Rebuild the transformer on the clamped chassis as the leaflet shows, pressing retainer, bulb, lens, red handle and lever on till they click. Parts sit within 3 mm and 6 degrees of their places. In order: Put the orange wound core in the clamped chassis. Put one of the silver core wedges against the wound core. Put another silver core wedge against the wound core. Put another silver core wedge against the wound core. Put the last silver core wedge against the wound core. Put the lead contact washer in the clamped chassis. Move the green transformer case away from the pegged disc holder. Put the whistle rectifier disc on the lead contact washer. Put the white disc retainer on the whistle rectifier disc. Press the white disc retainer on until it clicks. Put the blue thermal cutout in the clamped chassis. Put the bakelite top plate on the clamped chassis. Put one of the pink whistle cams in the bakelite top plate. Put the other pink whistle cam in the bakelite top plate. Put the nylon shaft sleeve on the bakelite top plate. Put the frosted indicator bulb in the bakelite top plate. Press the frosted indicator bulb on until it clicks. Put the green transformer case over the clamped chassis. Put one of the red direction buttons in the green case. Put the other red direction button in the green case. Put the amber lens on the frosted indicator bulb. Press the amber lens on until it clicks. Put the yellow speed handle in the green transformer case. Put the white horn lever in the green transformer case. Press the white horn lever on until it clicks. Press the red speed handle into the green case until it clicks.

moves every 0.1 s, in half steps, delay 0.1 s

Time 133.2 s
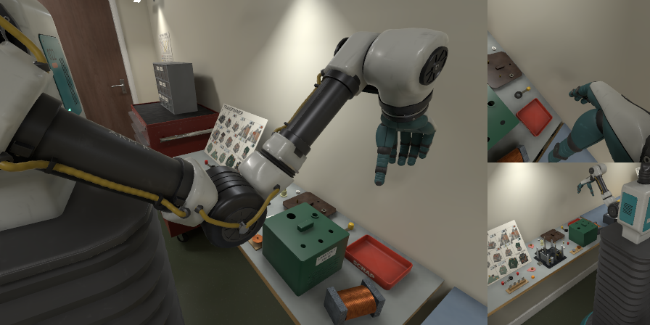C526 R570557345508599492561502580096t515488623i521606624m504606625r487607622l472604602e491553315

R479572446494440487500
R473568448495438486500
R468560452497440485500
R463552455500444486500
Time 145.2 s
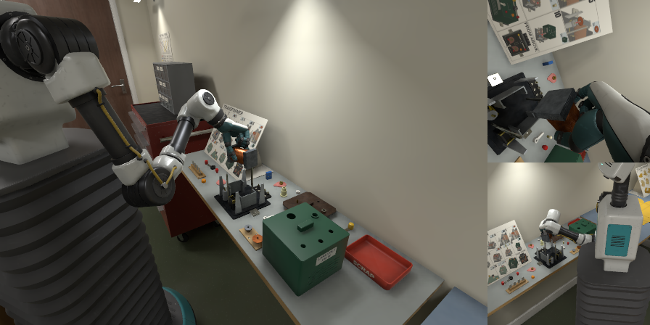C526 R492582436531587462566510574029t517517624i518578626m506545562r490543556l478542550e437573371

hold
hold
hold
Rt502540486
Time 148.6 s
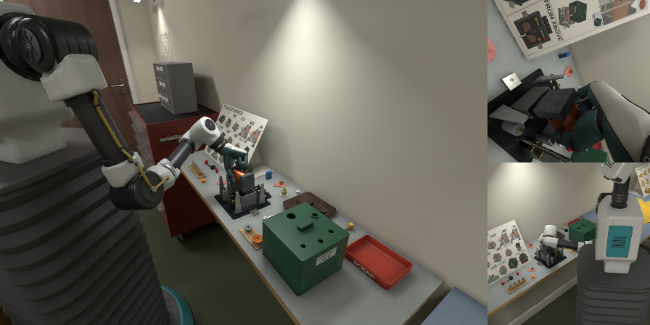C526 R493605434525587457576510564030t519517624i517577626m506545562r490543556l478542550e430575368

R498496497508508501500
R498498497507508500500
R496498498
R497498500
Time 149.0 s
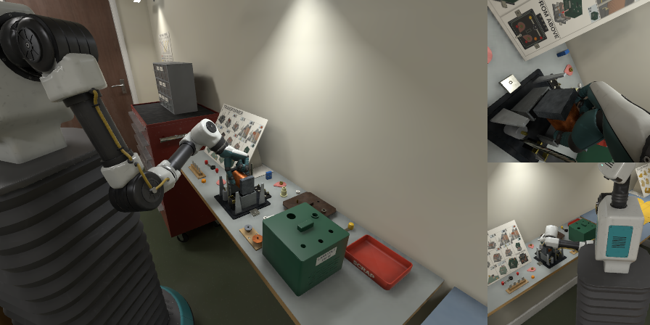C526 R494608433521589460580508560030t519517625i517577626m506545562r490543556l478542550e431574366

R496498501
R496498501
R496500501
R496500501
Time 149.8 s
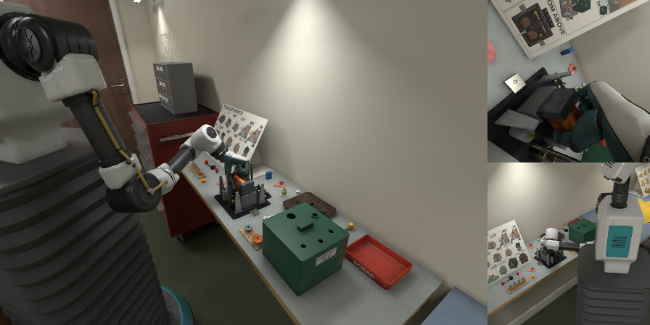C526 R493613433522589461580507560030t519517625i517577626m506545562r490543556l478542550e429575365

R497500502
R498498501
R497498500
R496500501
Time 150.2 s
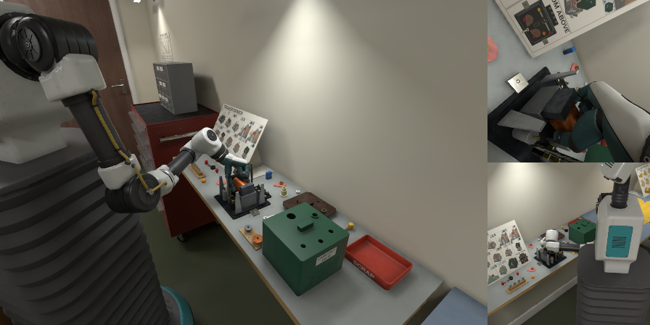C526 R494615433521589461580507560030t519517625i517577626m506545562r490543556l478542550e429575365

R496498501
R497498502
R497498502
R496500501
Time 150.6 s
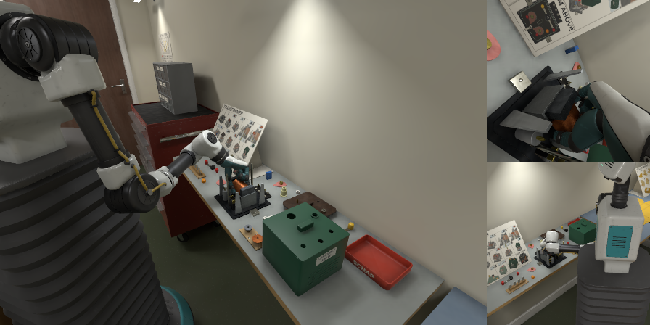C526 R494617433522589461580507560030t519517625i517577626m506545562r490543556l478542550e428575365

R496500501
R496498501
R497500502
R498498501
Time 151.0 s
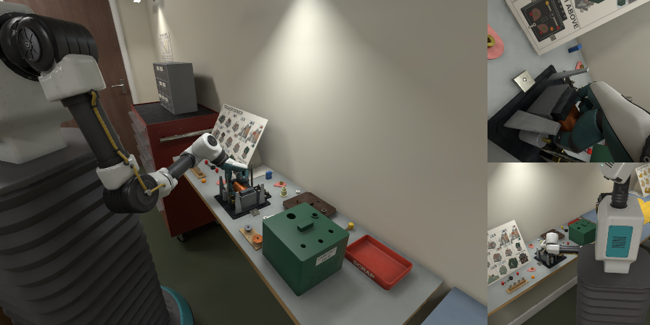C526 R493620433522589461580507560030t519517625i517577626m506545562r490543556l478542550e428575365

R498498501
hold
hold
R496486501t500533491i502466490
R497494500t500513498i500486498
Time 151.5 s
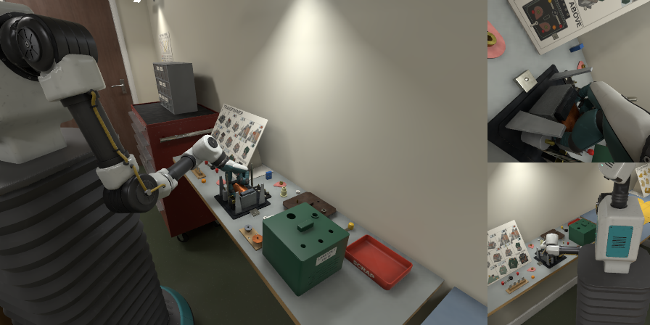C526 R494621433521589461580507560030t519517625i517578626m506545562r490543556l478542550e427575366

R497494500t500499500i500501500
R497492500t500497500i500503500
R497486500t500496500i501504500
R497484500t498492499i500508500m500499505r500499502l500499501
R497474500t497494499i498508499m500499506r500498506l501498505
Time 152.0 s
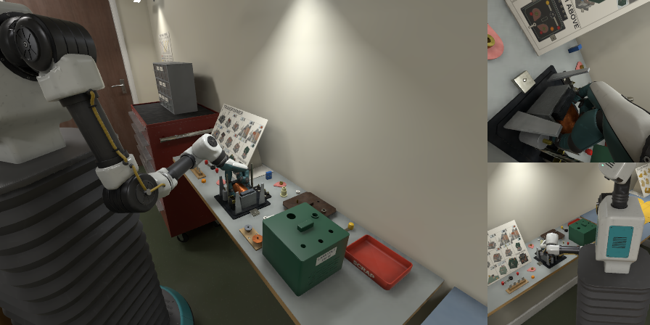C526 R494619433522589461580506560037t519512625i518582626m506545563r490543556l478542550e428575366

R497462500t497498500i498502500m500500506r500499505l500498504
R497450500i498497500m500500506r500499503l501499505
R499444498t499508500i499494500m500499505r500499505l501499505
R497436500t500515499i500488499m500499501r500500502l501500502
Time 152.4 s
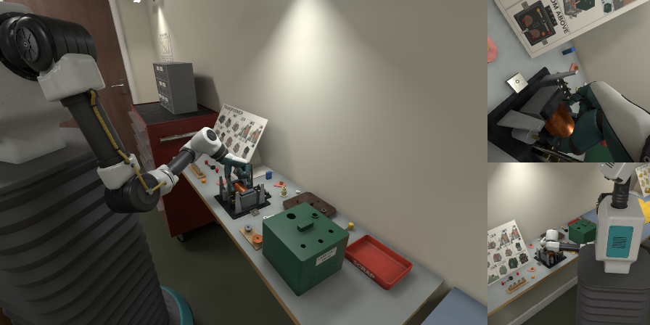C526 R493612433522590461580507560041t516509624i515585626m506544571r490541561l479540556e430574365

R498430501t500522497i501480497m500500497r500501498l500501498
R498426501t499494500i499504500m500500502r500500502l500500501
R498430504i499512501r500499503
R494444516
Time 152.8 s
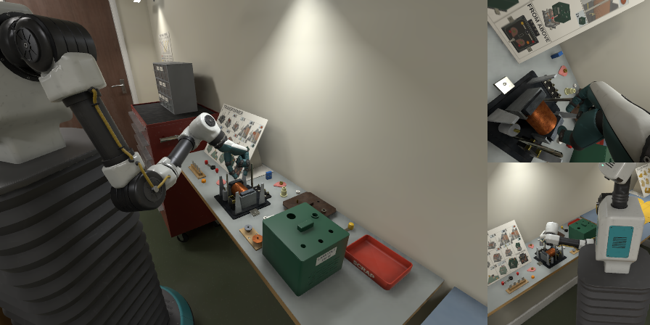C526 R494598433522590461580507560026t515519624i515576625m506543572r490540564l479539558e435573366

R491466529t500507500i500492500r500500501l500500501
R488486535t500515500i500488500
R489500533t500514500i500488500
R492504520t500511500i501487500
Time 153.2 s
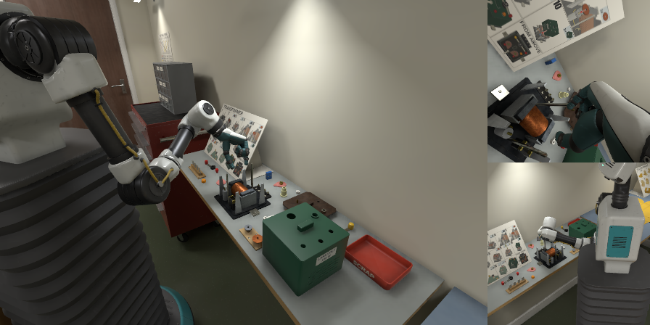C526 R492592438522590461580507560021t515522624i515573626m507543574r490540566l479539559e432574375

Rt500501500i500496500
Rt501509498i502488497m500500499r500500499l500500499
R499498498t500503500i500496500m499500500r500500501l501500500
Rr500500501
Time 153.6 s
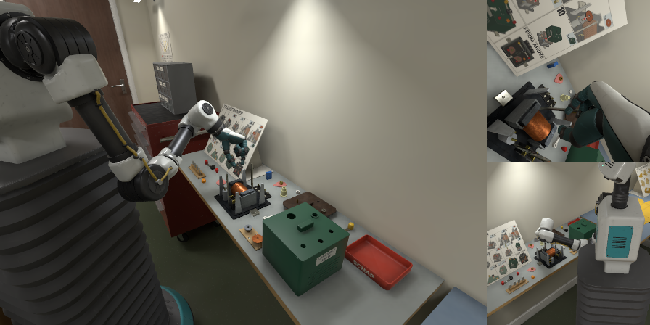C526 R492593440522589461580507560006t515531623i516561624m506543574r490540565l479539559e431574376

Rt500501500i499500500
Rt502517494i503483493m500500498r500500498l500500498
R498498501t500501500i500501500m501500500r499500500l499500500
R498500501i499506502l500500501
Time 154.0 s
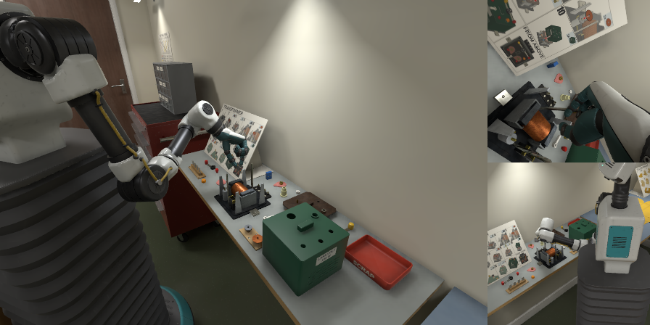C526 R492593440522589461580507560000t516540622i517552622m506543573r490540565l479539558e431574376

Rm500500501r500500501l500500501
hold
hold
B498499503
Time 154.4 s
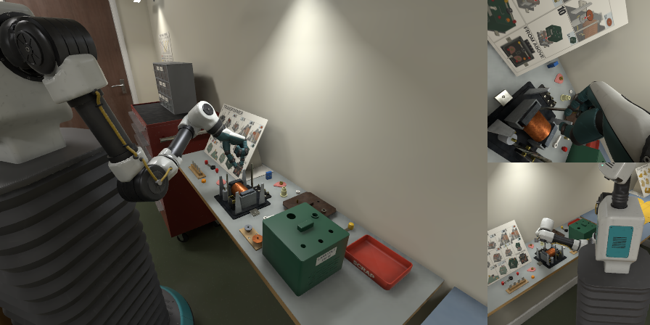C526 R492593440522589461580507560004t515533624i516561625m506543574r490540566l479539560e431574376

B494496513
B488491528
B482486543
B476481555
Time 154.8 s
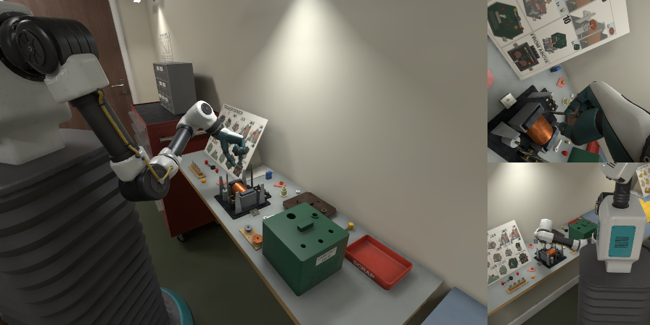C526 R489594444524589462575507566005t515533624i516561625m506543574r490540566l479539560e434574375

R499496496 B471477565
B468475572
B467473576
B468473577
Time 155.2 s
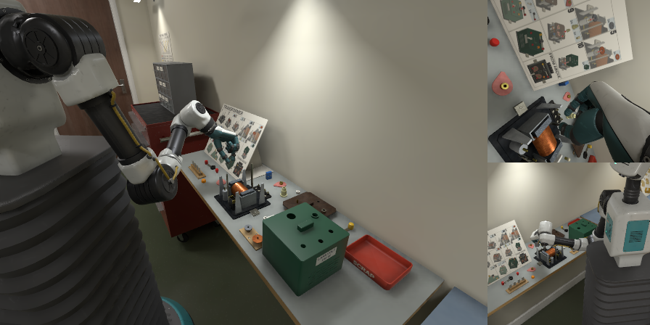C526 R481593452531589468561507579005t515533624i516561625m506543574r490540566l479539560e440574374

B470475572
B472478565
B475481556
B481485544
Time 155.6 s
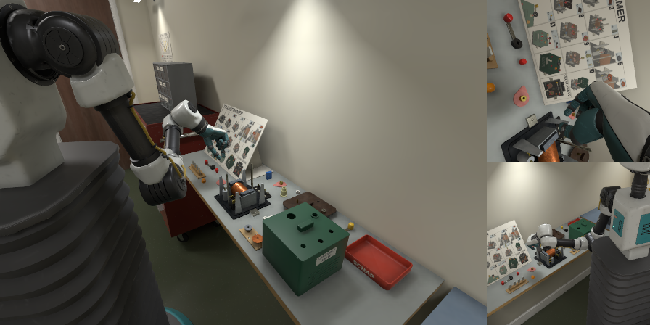C526 R473593458536590474546507589005t515533624i516561625m506543574r490540566l479539560e445574374

B487490530
B494495514
hold
hold
